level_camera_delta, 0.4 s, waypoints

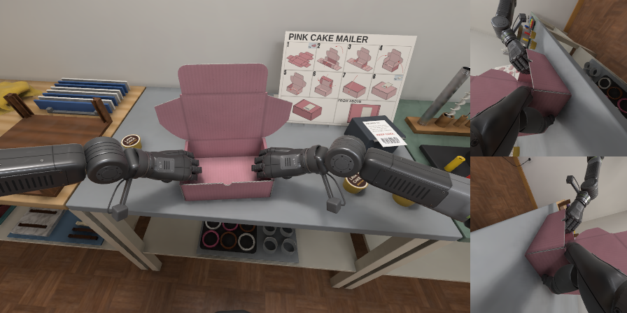R 96 481 366, -17 85 50, -99 -14 -9, 8, tips 15 40 124, 21 60 124, 4 64 124, -12 62 122, -28 64 109. L -140 481 355, 1 86 50, -100 4 -4, 6, tips 16 -46 123, 21 -66 125, 4 -67 125, -13 -66 122, -28 -67 109. Base. Head -3 39. Camera 1264, 1 74 67, 100 -1 0

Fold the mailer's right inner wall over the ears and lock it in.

R498504499502499500501t500499500i500501500m500501500r500501500l500501500 L498503502502500502501t500501500i500499500m500499500r500499500l500499500 B500500500
